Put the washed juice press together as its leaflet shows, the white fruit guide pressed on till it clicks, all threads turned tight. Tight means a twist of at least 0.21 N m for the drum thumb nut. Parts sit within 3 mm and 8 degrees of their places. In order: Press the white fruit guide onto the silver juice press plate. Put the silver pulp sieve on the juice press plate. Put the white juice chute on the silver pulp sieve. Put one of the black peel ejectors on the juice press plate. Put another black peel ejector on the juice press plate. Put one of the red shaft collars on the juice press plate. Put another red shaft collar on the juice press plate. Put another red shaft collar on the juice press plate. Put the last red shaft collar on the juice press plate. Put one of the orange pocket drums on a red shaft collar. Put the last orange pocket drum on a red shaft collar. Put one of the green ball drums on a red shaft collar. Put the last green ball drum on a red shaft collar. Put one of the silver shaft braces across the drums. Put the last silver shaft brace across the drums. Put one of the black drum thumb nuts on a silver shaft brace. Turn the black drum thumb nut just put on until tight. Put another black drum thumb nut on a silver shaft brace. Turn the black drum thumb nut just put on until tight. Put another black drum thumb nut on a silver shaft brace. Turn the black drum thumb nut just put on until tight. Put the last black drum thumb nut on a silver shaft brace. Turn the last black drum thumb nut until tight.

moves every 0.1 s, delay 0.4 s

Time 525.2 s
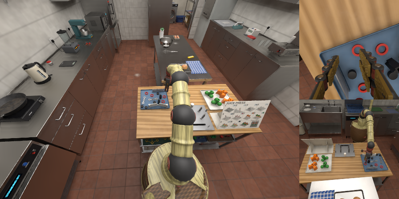C552 R551715459500600499477499403046e548600362

R481513510501493501500
R492510504501496500500
hold
hold
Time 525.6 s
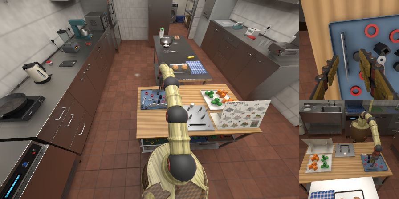C552 R535718470501600499501499400046e539615368

R500498496
hold
hold
hold
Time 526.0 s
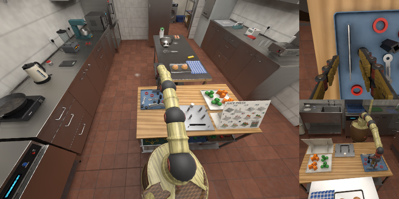C552 R531721473501600499506499400046e536625370

hold
hold
R499497496
hold
hold
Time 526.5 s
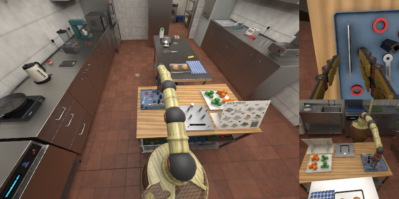C552 R531722473500600500506500400046e536625370

hold
R499503497500500500476
R499509496
R499511496
R500509497
